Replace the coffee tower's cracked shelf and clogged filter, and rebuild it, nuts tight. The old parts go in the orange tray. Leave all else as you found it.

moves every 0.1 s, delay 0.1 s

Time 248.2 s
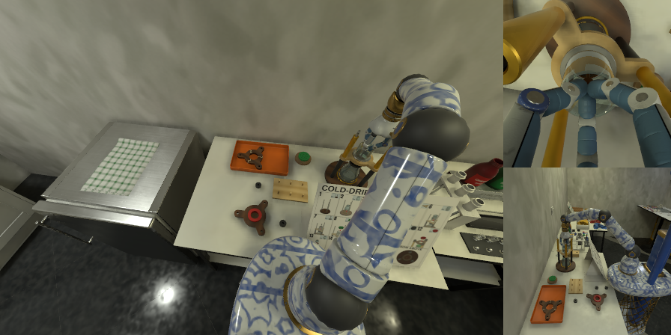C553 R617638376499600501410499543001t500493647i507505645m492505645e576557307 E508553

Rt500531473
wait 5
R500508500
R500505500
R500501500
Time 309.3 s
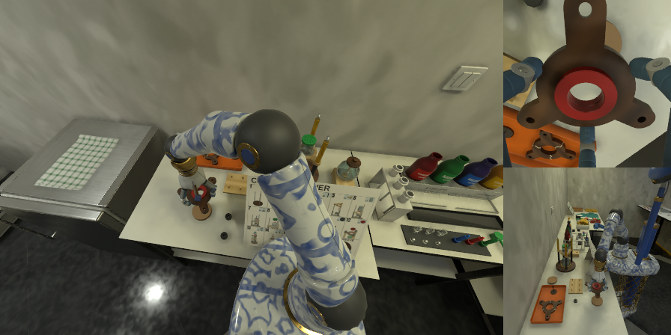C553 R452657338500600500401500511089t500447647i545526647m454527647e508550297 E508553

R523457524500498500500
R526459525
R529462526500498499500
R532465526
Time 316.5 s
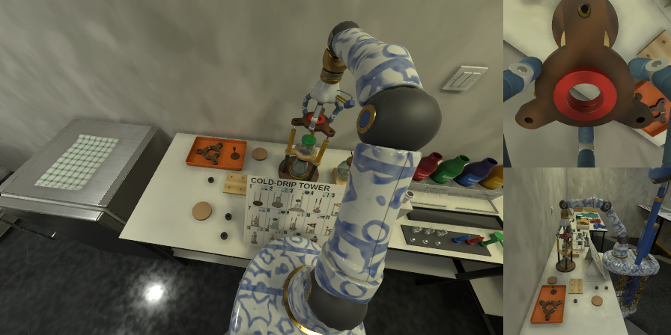C553 R559610383499600500400499494089t500446646i544525646m453526647e553546302 E508553

hold
hold
R500501500501500499500
R500502500
R500503500
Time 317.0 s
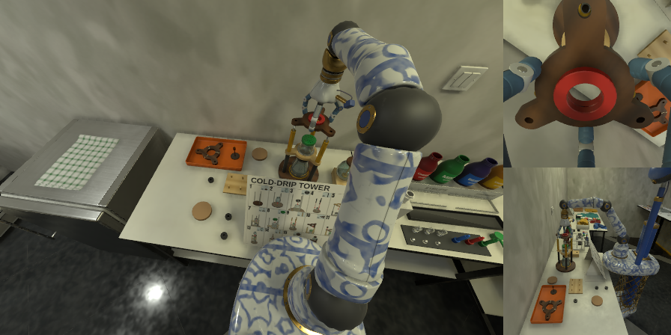C553 R559611383500600500400500494089t500446646i544525646m453526647e553545302 E508553

R500505500
R500505500
R500503500
R501503500
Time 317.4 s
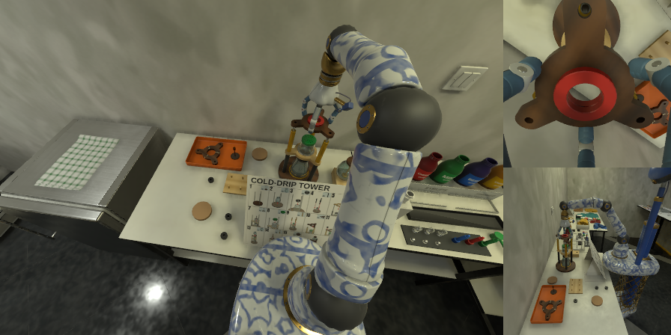C553 R559612384500600500400500494089t500446646i544525646m453526647e553545302 E508553

R501504500
R500504499
R500505499
R500505500
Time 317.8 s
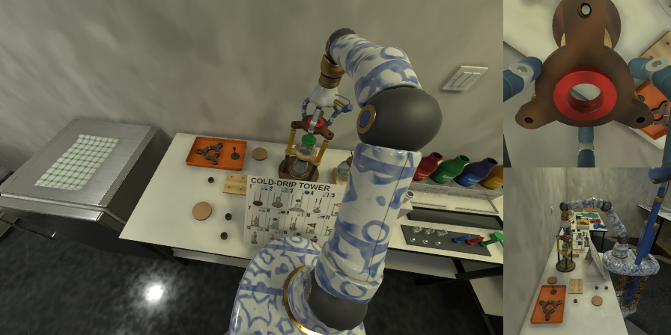C553 R559614383500600500400500494089t500446646i544525646m453526647e553545302 E508553

R500505500
R500505500
R500506500i474484494m529480493
R500506500
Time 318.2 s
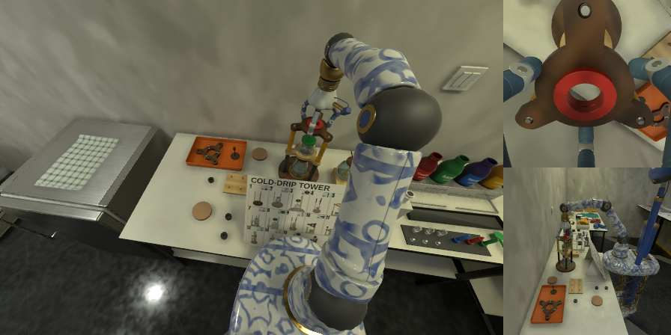C553 R559617383500600500400500494089t500446646i544525646m453526647e553546302 E508553

R500505500
R500504500
R500503500
R500502500
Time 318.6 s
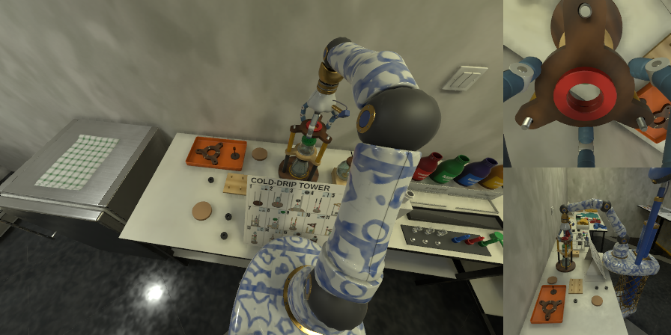C553 R559619384500600500400500494089t500446646i544525646m453525647e553546302 E508553

R500502500
hold
R500500500
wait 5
R500499500t499519498i480487496m524484495
R500499500500499499500t500507500i492495500m509494500
R500499500t500499500i501500500m499500500
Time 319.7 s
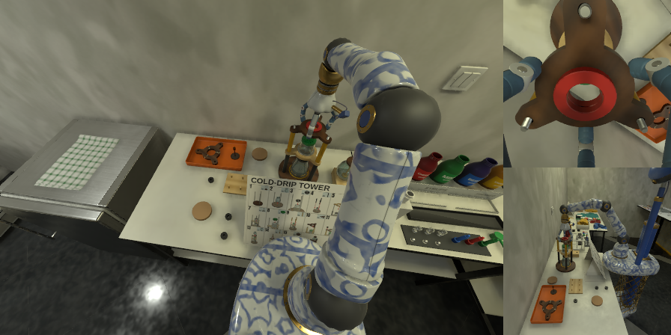C553 R559619384500600500400500494090t500446646i544525646m453525647e553546302 E508553

Rt500499500i501501500m499501500
Rt500499500i501501500m499501500
Rt500499500i501501500m499501500
Rt500496500i505503500m496502500
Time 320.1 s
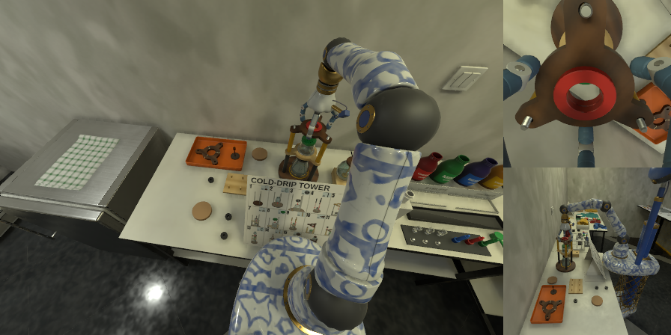C553 R559619384500600500400500493094t500443646i546526646m451526647e553546302 E508553

Rt500492500i509505500m494504500
Rt500495500i507504500m496504500
Rt500498500
Rt500501500i501501500
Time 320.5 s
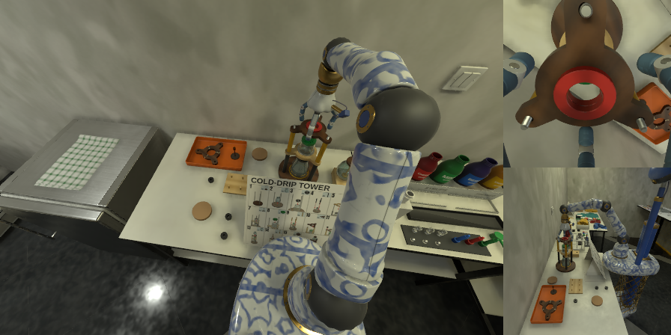C553 R559619384501600500400501493108t500437646i553530647m446530647e553546302 E508553

R500496500
R500490499
R500483499
R500478500t500502500i499500500m501500500
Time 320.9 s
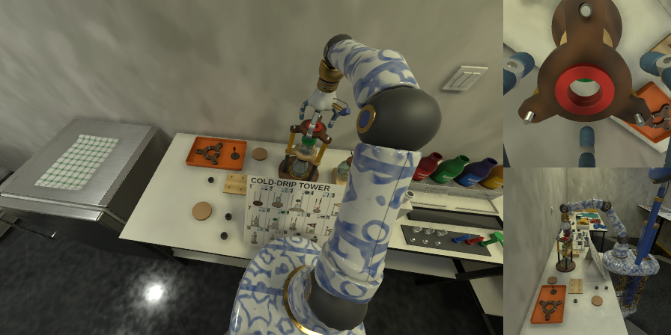C553 R559616383501600500400501493108t500438646i554531647m446531647e553546302 E508553

R497478501500499500500t500507500i494497500m506497500
R493479503500497500500t500512500i490494500m510494500
R484483507500496500500i490494500m510494500
R475488511500495500500t500507500i490494500m510494500
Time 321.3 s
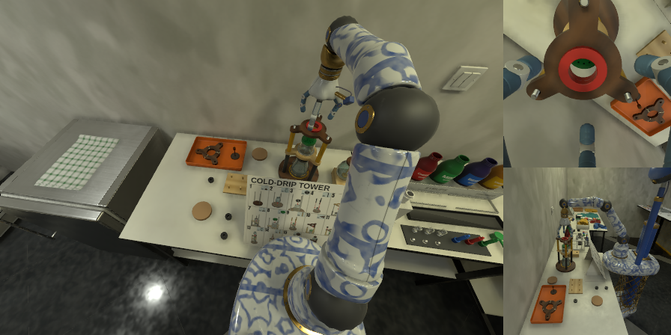C553 R557608384501600501400501492097t500444646i549529647m451528647e552545302 E508553

R463496514500493500500t500504500i490494500m510494500
R455503515500492501500t500504500i490494500m510494500
R450510514500492500500t500506500i490494500m510494500
R450515511500492500500t500511500i489494500m511494500
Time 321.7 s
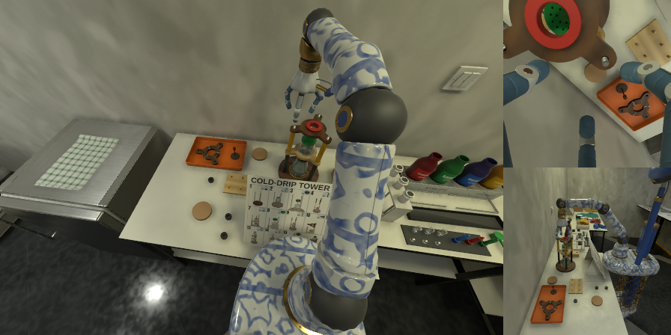C553 R541606390500600500402500481071t500453646i536521647m464521647e548549308 E508553

R450518508500492500500t500512500i489494500m511494500
R451520505500492501500t500512500i495497500m505497500
R452522503501491501500t500512500i495497500m505497500
R453524500501491500500t500503499i494497498m506497498
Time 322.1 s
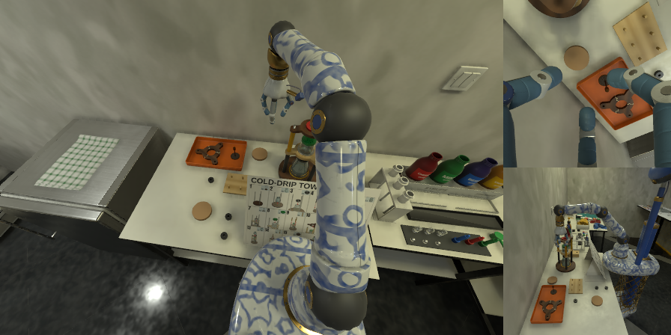C553 R519614393500600500405500469046t500466647i526515647m474515647e539554313 E508553

R454525498500492500500t500501500i499500500m501499500
R454527497500492501500t500501500i499500500m501499500
R455528495500492501500t500510498i491494497m509494497
R457529492500492500500t500502500i500499500m499500500
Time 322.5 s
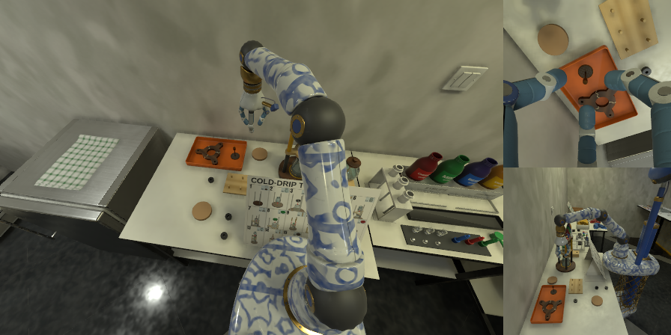C553 R500626392500600500409500458040t500470646i523514646m477513646e531558316 E508553

R458531490500492500500t500501501i502501501
R459532489501491500500i505503502m495503502
R461533488501491501500
R461534486500492501500
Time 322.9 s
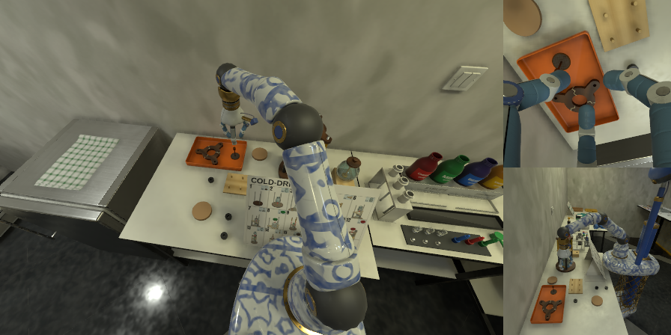C553 R482639388501600500415501447037t500473647i523513647m477513646e523563318 E508553

R463535485500492500500
R465536485500492500500
R468538483500492501500
R470540483500492501500
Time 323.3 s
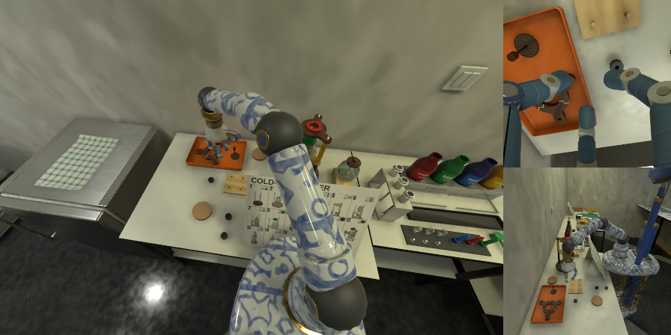C553 R467654382501600500422501437038t500473647i524513647m476513647e515568319 E508553

R473542484501491500500
R476544484500491500500
R482543487500492500500
R487541490500493501500
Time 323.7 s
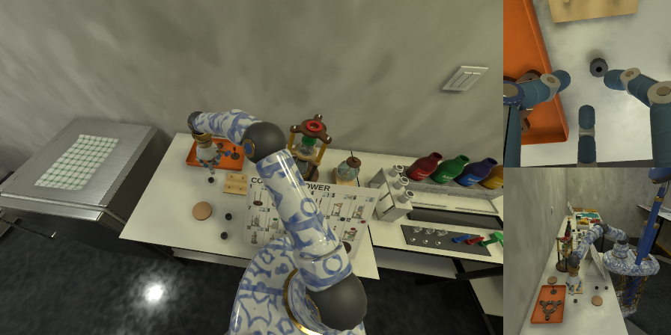C553 R456673375501600500431500428038t500473647i524513647m476513647e508576320 E508553

R493532494501495501500
R497521497500497501500
R500510499
hold
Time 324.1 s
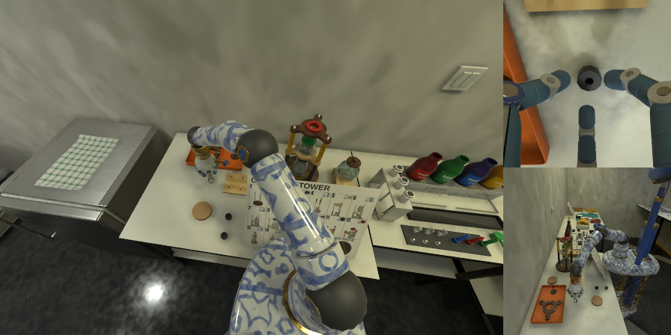C553 R453685372500600500436500423038t500473647i524513647m476513647e505583322 E508553

R500500501501500500500
R500499500
hold
hold
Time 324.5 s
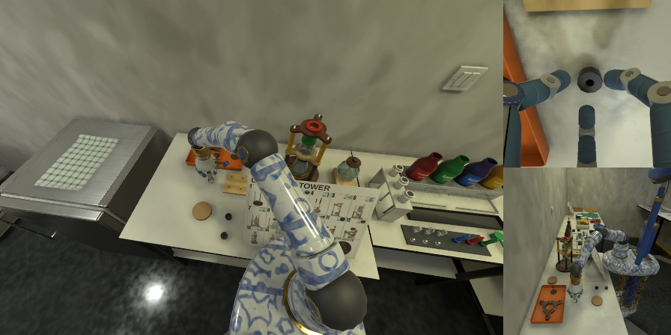C553 R453685373500600501436501423038t500473647i524513647m476513647e505583322 E508553

R500503499
R500508497499500500500
R500512497
R500513499
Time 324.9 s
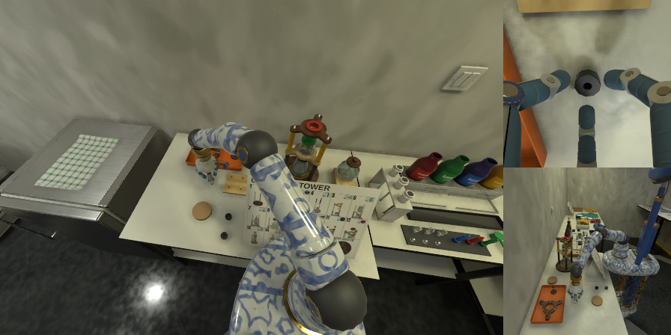C553 R453687372500600500436500423038t500473647i524513647m476513647e504584323 E508553

R500509500
R501504500
hold
Rt500502500i499499500m502499500
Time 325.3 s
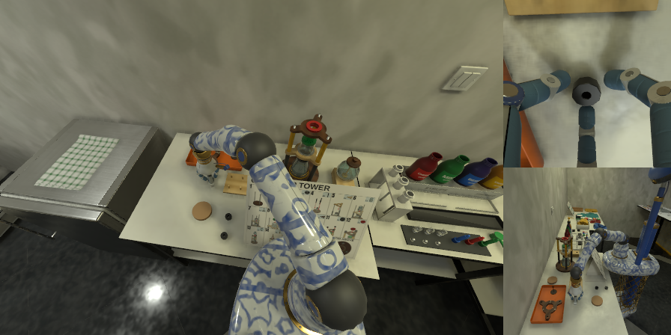C553 R453690372500600500436500423038t500473647i524513647m476513647e504586323 E508553

Rt500506500i495497500m505497500
hold
Rt500506500i495497500m505497500
Rt500506500i495497500m505497500
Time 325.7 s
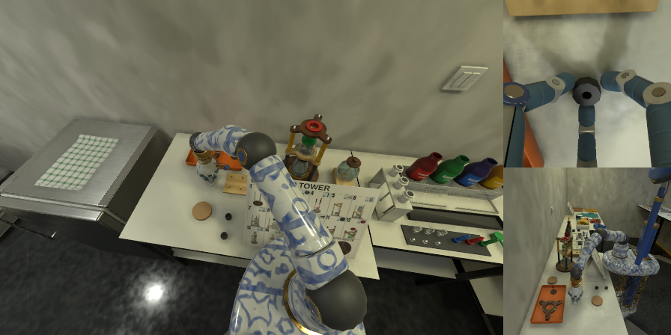C553 R453690372500600500436500423029t500478647i520511647m480511647e504586323 E508553

Rt500506500i495497500m505497500
Rt500503499i497499499m504498499
Rt500509495i489494494m512493493
Rt500515492i481489489m520489488
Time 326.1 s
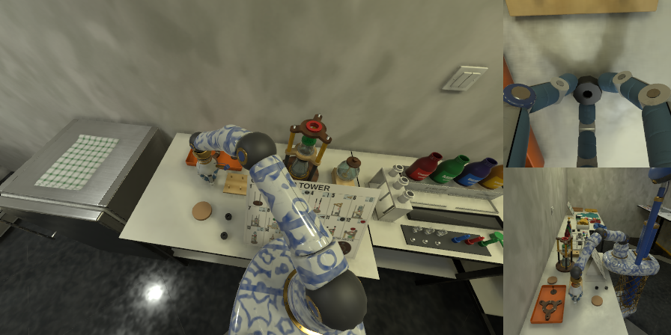C553 R453690372500600500436500423024t500481648i518511648m482510648e504586323 E508553

Rt500518490i478487486m523487485
Rm521487487
Rt500517491
hold
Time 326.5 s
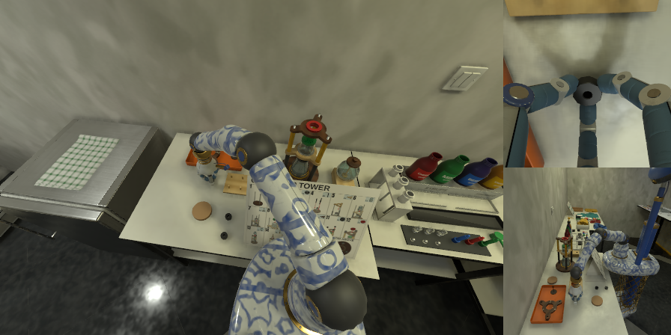C553 R453690372500600500436500423021t500482646i517510646m484510646e504586323 E508553

hold
R500494500
R500487500
R500477500
R501469500
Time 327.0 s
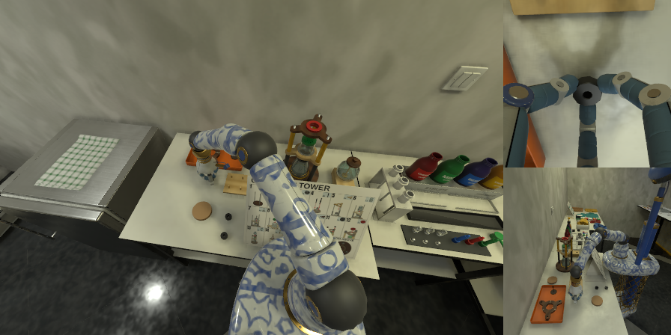C553 R453688372500600500436500423021t500482646i517510646m484510646e504584323 E508553

R503458500
R505450501500499500500
R509447502
R512448503i480487487m520486487
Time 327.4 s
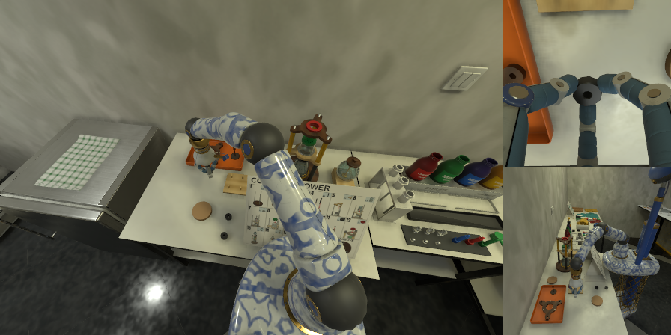C553 R454671372500600500436500423021t500482646i517510646m484510646e508575320 E508553

R516449504
R519450504499499499500
R524452505
R527454507
